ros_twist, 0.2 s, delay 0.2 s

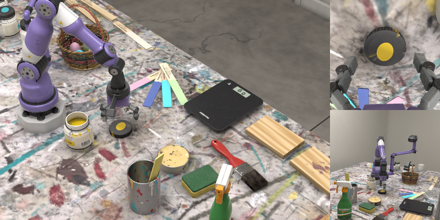R 255 -43 38, 0 0 -100, -100 6 0, 82. Camera 461 -1284 1173, -4 75 -66, 100 6 0

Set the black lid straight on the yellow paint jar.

twist: {linear: {x: 0.000, y: 0.000, z: -0.039}, angular: {x: 0.00, y: 0.00, z: 0.00}}
gripper: {position: 0.082}
